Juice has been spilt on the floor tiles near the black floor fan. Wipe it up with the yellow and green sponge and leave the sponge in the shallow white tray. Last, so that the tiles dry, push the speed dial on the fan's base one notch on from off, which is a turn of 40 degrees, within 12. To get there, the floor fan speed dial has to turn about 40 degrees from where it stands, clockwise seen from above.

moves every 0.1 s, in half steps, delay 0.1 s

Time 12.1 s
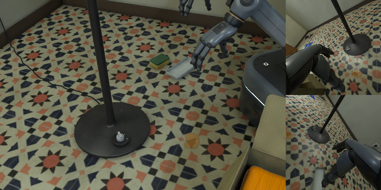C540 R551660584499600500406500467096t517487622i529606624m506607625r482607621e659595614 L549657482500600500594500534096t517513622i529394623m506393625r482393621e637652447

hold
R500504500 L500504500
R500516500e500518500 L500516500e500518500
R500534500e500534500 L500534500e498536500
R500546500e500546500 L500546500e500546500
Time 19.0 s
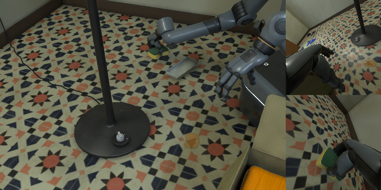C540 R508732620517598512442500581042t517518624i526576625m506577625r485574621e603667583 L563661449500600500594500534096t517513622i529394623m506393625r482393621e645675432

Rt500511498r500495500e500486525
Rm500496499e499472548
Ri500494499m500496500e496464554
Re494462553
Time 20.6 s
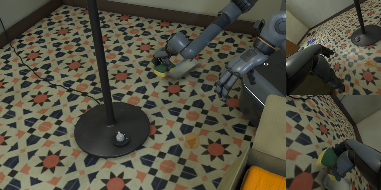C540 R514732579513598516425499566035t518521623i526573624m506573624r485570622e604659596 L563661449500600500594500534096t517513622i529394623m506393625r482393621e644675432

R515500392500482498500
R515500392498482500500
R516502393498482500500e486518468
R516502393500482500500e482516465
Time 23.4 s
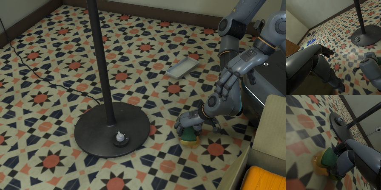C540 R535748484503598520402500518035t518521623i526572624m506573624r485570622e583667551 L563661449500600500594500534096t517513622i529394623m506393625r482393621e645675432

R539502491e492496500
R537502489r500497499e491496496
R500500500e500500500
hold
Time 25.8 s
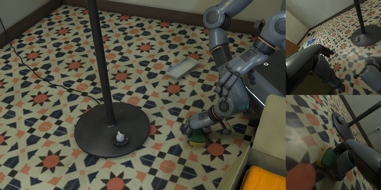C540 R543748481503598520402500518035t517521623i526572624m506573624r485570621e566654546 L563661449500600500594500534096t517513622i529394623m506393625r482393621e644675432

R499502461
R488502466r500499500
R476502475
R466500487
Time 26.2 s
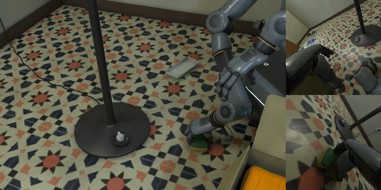C540 R542748474504598520402500518035t517521623i526572624m506572624r485571621e568655539 L563661449500600500594500534096t517513622i529394623m506393625r482393621e644675432

R463500499i500495499
R461502507
R459502510
R462502511
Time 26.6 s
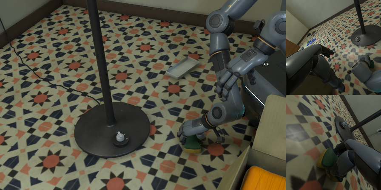C540 R535748473504598520402500518035t517520623i526571624m506572624r485571621e567654537 L563661449500600500594500534096t517513622i529394623m506393625r482393621e644675432

R462502513
R470502520
R482502529
R498502535
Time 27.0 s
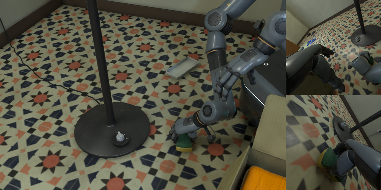C540 R528748476504598520402500518035t517520623i526571624m506572624r485571621e566653538 L563661449500600500594500534096t517513622i529394623m506393625r482393621e644675432

R507504539
R517504535
R528504522
R537506510
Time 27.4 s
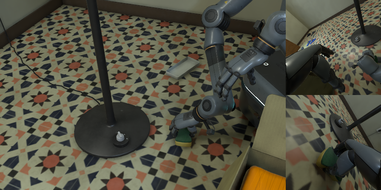C540 R529748483503598520402499518035t518521623i526571624m506572624r485571621e565653545 L563661449500600500594500534096t517513622i529394623m506393625r482393621e644675432

R543506500
R546504495
R548504493
R545506489
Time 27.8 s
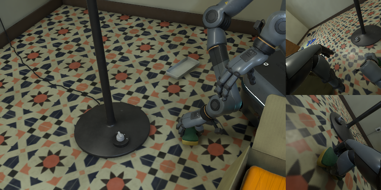C540 R537748484503598520402499518034t517522623i526572624m506573624r485572621e566654548 L563661449500600500594500534096t517513622i529394623m506393625r482393621e644675432

R541506484
R536504477
R521504468r500498499
R507504461
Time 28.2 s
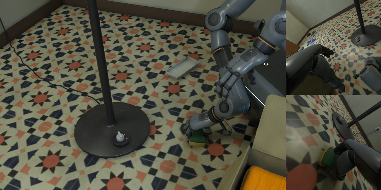C540 R543749481503598520402499518034t517522623i526572624m506573624r485572621e568656546 L563661449500600500594500534096t517513622i529394623m506393625r482393621e644675432

R496504458
R487502464r500499500
R476500477
R467502491
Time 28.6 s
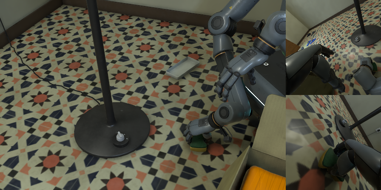C540 R541749474503598521402500518034t516521623i526571624m506573624r485573621e570657539 L563661449500600500594500534096t517513622i529394623m506393625r482393621e644675432

R463502501
R460500505
R459500508
R462502511
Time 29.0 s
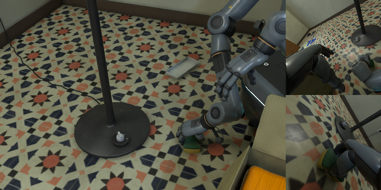C540 R534749474504598520402500518035t516520623i526570624m506572624r485573621e569656538 L563661449500600500594500534096t517513622i529394623m506393625r482393621e644675432

R465502518 L500500500
R473502527
R487502534
R505504538
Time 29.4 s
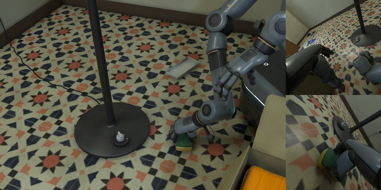C540 R527749477504598520402500518035t517520623i526570624m506572624r485573621e567655540 L563661449500600500594500534096t517513622i529394623m506393625r482393621e644675432

R515504538
R523504529
R533506517
R540506505
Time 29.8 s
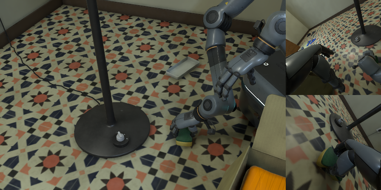C540 R530749484503598520402499518034t518521623i526571624m506573624r485573621e567655547 L563661449500600500594500534096t517513622i529394623m506393625r482393621e644675432

R545506498
R546506493
R547506491r500498500
R544506487
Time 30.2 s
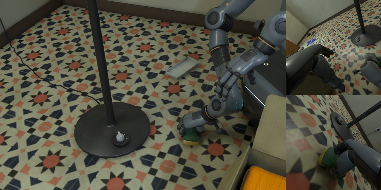C540 R538749484503598520402499518034t517522623i526572624m506573624r485574621e568657549 L563661449500600500594500534096t517513622i529394623m506393625r482393621e644675432

R539504481
R528504471
R514506464
R504504458t501509499
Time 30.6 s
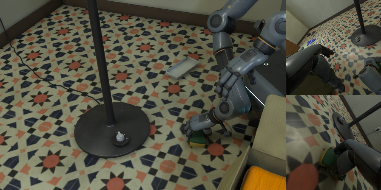C540 R543749480503598521402499518034t516522623i526572624m506573624r485574621e571658546 L563661449500600500594500534096t517513622i529394623m506393625r482393621e644675432

R500502457
R499502463
hold
hold
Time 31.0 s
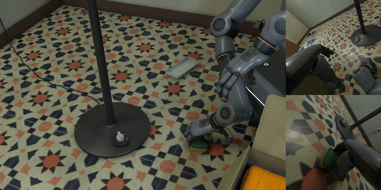C540 R543749473503598521402499518034t516521623i526571624m506573624r485574621e572659539 L563661449500600500594500534096t517513622i529394623m506393625r482393621e644675432

hold
R499502494
R485502497
R473502500
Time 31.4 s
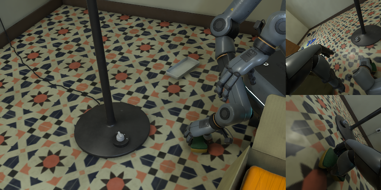C540 R542749473503598521402500518034t516521623i526571624m506573624r485574621e572659539 L563661449500600500594500534096t517513622i529394623m506393625r482393621e644675432

R464502502
R460502505m500497500
R458502506
R459502510
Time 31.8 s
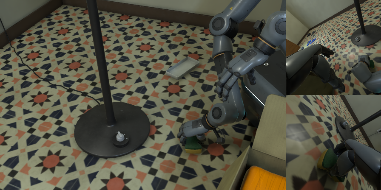C540 R535749473504598520402500518035t516519624i526570624m506572624r485573621e571658538 L563661449500600500594500534096t517513622i529394623m506393625r482393621e644675432

R464502515500500500500
R473502525i500496500
R486504534t501513498
R499504541
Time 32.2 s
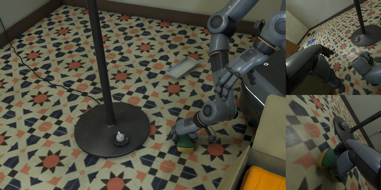C540 R528749476504598520402501518035t517519624i526570624m506571625r485573621e569657539 L563661449500600500594500534096t517513622i529394623m506393625r482393621e644675432

R512504540
R522506532m500497499
R533506517t500512498i500494499
R540506505
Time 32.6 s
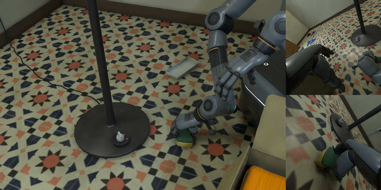C540 R530749483503598520402500518033t518522624i526571625m506572625r485573621e569657547 L563661449500600500594500534096t517513622i529394623m506393625r482393621e644675432

R545506498
R546506493
R546506493
R544504487
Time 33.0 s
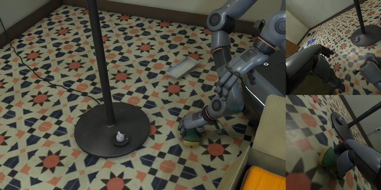C540 R538749483503598520402499518032t518523623i526571625m506572625r485574621e571659549 L563661449500600500594500534096t517513622i529394623m506393625r482393621e644675432

R541504480
R532506472
R516506465
R505504460
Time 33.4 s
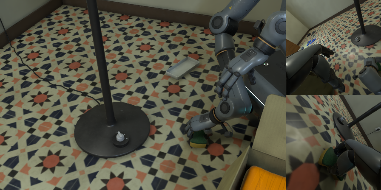C540 R544749479503598521402499518032t517523623i526571625m506572625r485574621e573660547 L563660449500600500594500534096t517513622i529394623m506393625r482393621e644675432

R495502460
R484502467498500499500
R473502482
R466502496
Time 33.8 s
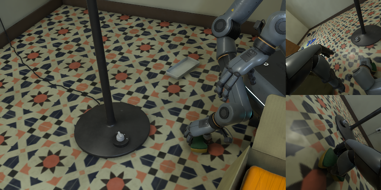C540 R541749473504598520402500518032t516522623i526569624m506572624r485574621e574661540 L563661449500600500594500534096t517513622i529394623m506393625r482393621e644675432

R462502503
R461502507
R459502510
R462502513
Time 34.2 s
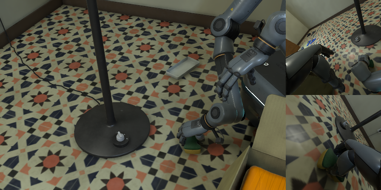C540 R534749473504598520402501518033t516520624i526569624m506571624r485573621e573659538 L563661449500600500594500534096t517513622i529394623m506393625r482393621e644675432

R468502520
R478504530
R490504537
R501504541
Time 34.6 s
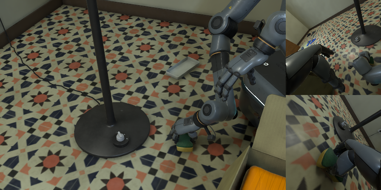C540 R528749477504598519402501518033t518520624i526569624m506571624r485573621e571658540 L563661449500600500594500534096t517513622i529394623m506393625r482393621e644675432

R506504542
R508504533
R507506519
hold
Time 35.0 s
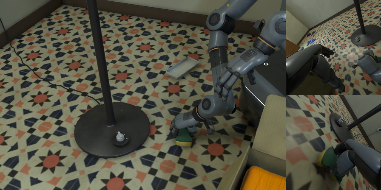C540 R529749484504598519402500518032t518521624i526570625m506571624r485573621e570658548 L563661449500600500594500534096t517513622i529394623m506393625r482393621e644675432

R503504503
hold
R500488500
R502460501
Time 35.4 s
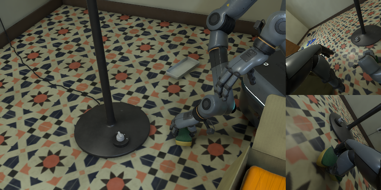C540 R529749484504598520402500518032t518521624i526570625m506571624r485573621e570658549 L563661449500600500594500534096t517513622i529394623m506393625r482393621e644675432

R504436516500502500500t500510498i500496499
R506428542498506500500t500509498
R508440570498510500500t500510498e491476582
R510468592498514500500t500512498i500494499e503476590
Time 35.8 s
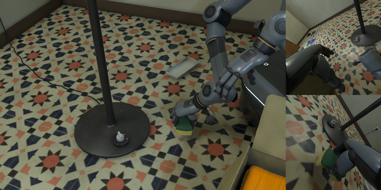C540 R529735490504598518402500521034t518521624i526571625m506571624r485573621e568656558 L563661449500600500594500534096t517513622i529394623m506393625r482393621e644675432

R511490606498516499500e515480591
R514500612496516499500e524478591
R512500612496516501500e525472587
R512500610499516502500t500510498i500495499e528468582
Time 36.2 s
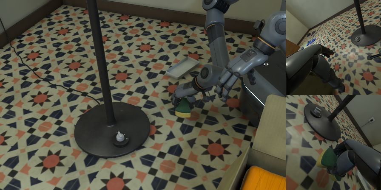C540 R532733513506599515405501532033t518522624i526571625m506571624r485573621e570651577 L563661449500600500594500534096t517513622i529394623m506393625r482393621e644675432

R512500610498518500500t500509498e530466575
R512500610496518501500t500508499i500496500m500498500e532460573
R512498610497516503500t500506500i500497500e533454568
R512498610497516503500t500506499e533450562
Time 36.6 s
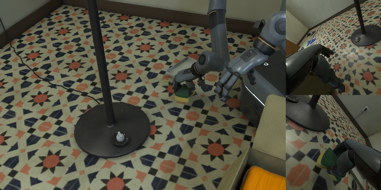C540 R534733537506599512410500544035t517520624i526572625m506572625r485573621e576643595 L563661449500600500594500534096t517513622i529394623m506393625r482393621e644675432

R510498611498516500500e532448556
R512500610498516500500e530446550
R511500608497516503500e531446544
R512498610497516503500e530442538
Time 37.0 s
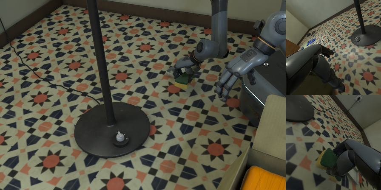C540 R536733560506599508416500554037t517518624i526572625m506572625r485573621e583631607 L563661449500600500594500534096t517513622i529394623m506393625r482393621e644675432

R510498611499516502500e526442533
R510498611499516502500e525446527
R512498610497518503500e524446523
R511498608497518503500e521450518
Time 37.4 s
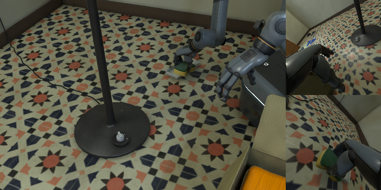C540 R538733584505600506423500564038t517518624i526572625m506572625r485573621e589619615 L563661449500600500594500534096t517513622i529394623m506393625r482393621e644675432

R509498599499514502500e517462512
R508498578499510502500e510468508
R506498552499508502500e507482504
R502498524e502492501
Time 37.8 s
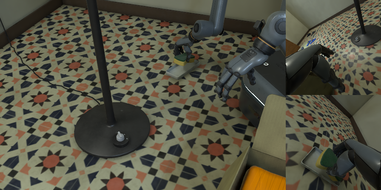C540 R540732603503600503430500571038t517518624i526572625m506572625r485573621e593610617 L563661449500600500594500534096t517513622i529394623m506393625r482393621e644675432

hold
hold
hold
R500524500500496500500
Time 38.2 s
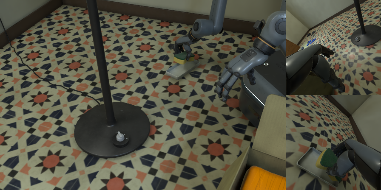C540 R540732605503600503430500572038t517518624i526572625m506572625r485573621e593609618 L563661449500600500594500534096t517513622i529394623m506393625r482393621e644675432

R498548499500492500500
R500554498t500510499
R500542500
R500522500t500505500i500500499m500502500r500503500
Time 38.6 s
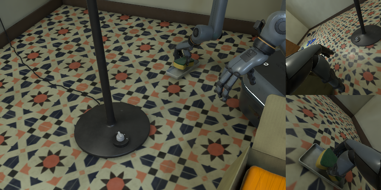C540 R539741605503600503428500569037t517518624i526572625m506572625r485573621e593616617 L563661449500600500594500534096t517513622i529394623m506393625r482393621e644675432

Rt500494500i501509500m500510500r499510500
Rt500488500i501515500m500515500r499513500
R500500500t500489499i501513499m500513499r499512499
Rt500492499i501509499m500509499r499508499
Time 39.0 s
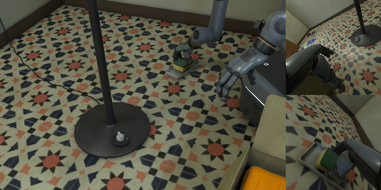C540 R539743605503600503428500569059t517509624i527584625m506585625r484584621e594619616 L563661449500600500594500534096t517513622i529394623m506393625r482393621e644675432

Rt500496499i500503499m500503499r500503500
Rt500499500
R500496500t500498500i500501500m500501500r500501500
R500472500i500502500m500502500r500503500
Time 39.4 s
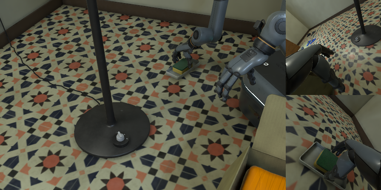C540 R539743605503600503428500569069t517504623i527589624m506590624r484589621e594619616 L563661449500600500594500534096t517513622i529394623m506393625r482393621e644675432

R500446500r500502500
R498430500t500498500i500502500m500502500r500503500
R500434498
R500458498
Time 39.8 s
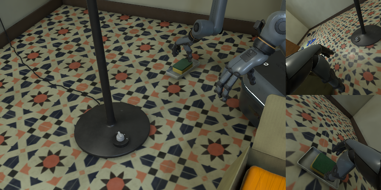C540 R539731605502600503428500569073t517502623i528592624m506592624r483592621e594610618 L563661449500600500594500534096t517513622i529394623m506393625r482393621e644675432

hold
hold
hold
Ri500501500
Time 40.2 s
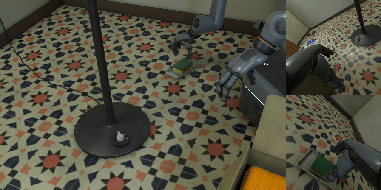C540 R539728604503600503428500569075t517501623i528592624m506592624r483593621e594605618 L563661449500600500594500534096t517513622i529394623m506393625r482393621e644675432

Rt500498500i500503500m500495499r500499500
Rt500494500i500507501m500475491r501484497
Rt501490499i501508500m500460474r504457480
Rt501489499i501508500m500460461r503452461
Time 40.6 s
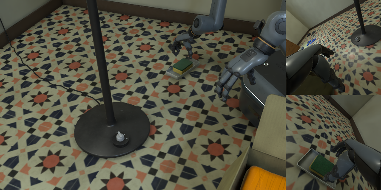C540 R539728604503600503428500569073t516497623i528598625m506576619r484583619e594605618 L563661449500600500594500534096t517513622i529394623m506393625r482393621e644675432

Rt500492499i500506499m500477462r502467452
Rr500487469
Rm500498490
Rm500499497r500500494
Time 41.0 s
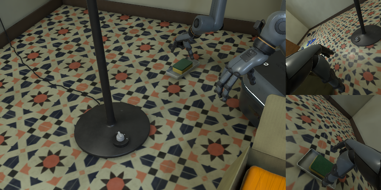C540 R539728604503600503428500569071t517488622i529605624m506544577r487540571e594605618 L563661449500600500594500534096t517513622i529394623m506393625r482393621e644675432

R500500498
R489498478500496500500m500500499
R475498448500490500500
R464498424500486500500
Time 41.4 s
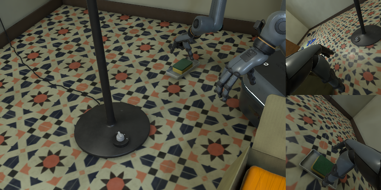C540 R538728601503600503426500568070t517487622i529605624m506544575r487540567e594606618 L563661449500600500594500534096t517513622i529394623m506393625r482393621e644675432

R458500409500484500500e476540487
R452498400500482500500e471544482
R451498399498482500500e470548478
R452498400498482500500e469550474
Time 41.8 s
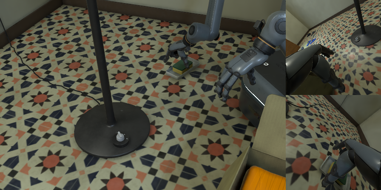C540 R529728581502600503419500558071t517487622i529605624m506544575r487540567e589614615 L563661449500600500594500534096t517513622i529394623m506393625r482393621e644675432

R452498400500482500500e466548471
R452498400500482502500e465548465
R454498400499482502500e464546461
R454498400498482500500e463542457
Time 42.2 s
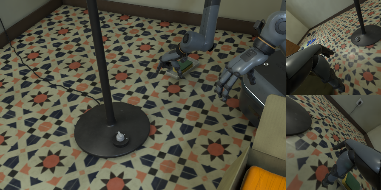C540 R518727559502600503412500547071t517487622i529605624m506544575r487540567e582625609 L563660449500600500594500534096t517513622i529394623m506393625r482393621e644675432

R452498402498482500500e462540452
R452498400498482500500e461538448
R454498400498482500500e459536442
R454498400498482500500e460532437
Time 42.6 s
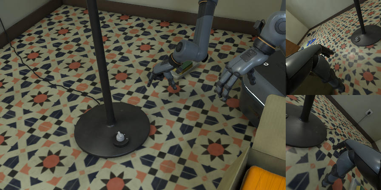C540 R508727538501600502406501534071t517487622i529605624m506544575r487540567e574634598 L563661449500600500594500534096t517513622i529394623m506393625r482393621e644675432

R452496400499482502500e462526433
R452498400499482502500
R452498400498482500500
R452498402500482500500
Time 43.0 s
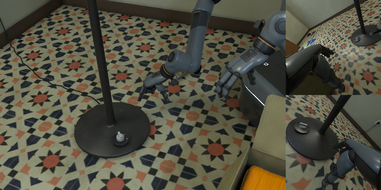C540 R498727516501600502402500521071t517487622i529605624m506544575r487540567e565640584 L563661449500600500594500534096t517513622i529394623m506393625r482393621e644675432

R452496402498482500500
R454498402498482500500e471506414
R454498402499482502500e476502409
R460496417499486502500e485500419
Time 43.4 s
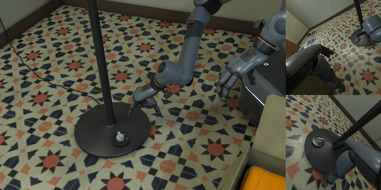C540 R488726494501600501400501508071t517487622i529605624m506544575r487540567e559643566 L563661449500600500594500534096t517513622i529394623m506393625r482393621e644675432

R469496438498490500500
R482498465498494500500
hold
R500500500
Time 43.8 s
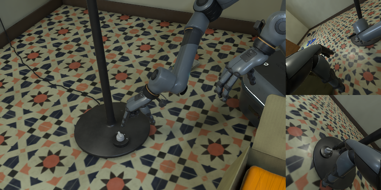C540 R483726483501600501400501501071t517487622i529605624m506544575r487540567e557643551 L563661449500600500594500534096t517513622i529394623m506393625r482393621e644675432

hold
hold
hold
hold
